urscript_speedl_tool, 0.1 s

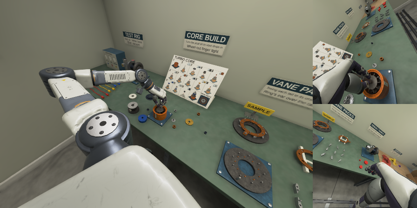R 530 250 -362, 0 100 0, 84 0 55, 96, tips 15 -12 123, 21 106 124, 4 106 125, -13 107 122, -28 104 102. L 22 462 476, 5 100 -1, -99 5 12, 1, tips 14 -37 124, 25 -52 126, 6 -54 125, -10 -43 56, -22 -42 51. Base. Head 57 43. Camera 1426, 0 69 73, 100 0 0

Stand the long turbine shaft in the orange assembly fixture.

speedl(in_tool([0.000, 0.000, 0.000, 0.00, 0.00, 0.00]), a=5) # right
rq_move(0) # right
set_thumb([0.000, 0.000, 0.000]) # right
set_index([0.000, 0.000, 0.000]) # right
set_middle([0.000, 0.000, 0.000]) # right
set_ring([0.000, 0.000, 0.000]) # right
set_little([0.000, 0.000, 0.000]) # right
speedl(in_tool([0.000, 0.001, 0.015, 0.00, 0.00, 0.00]), a=5) # left
rq_move(255) # left
set_thumb([0.000, 0.000, 0.000]) # left
set_index([0.000, 0.000, 0.000]) # left
set_middle([0.000, 0.000, 0.000]) # left
set_ring([0.000, 0.000, 0.000]) # left
set_little([0.000, 0.000, 0.000]) # left
set_base([0.000, 0.000, 0.00])
set_head([0.00, 0.00])
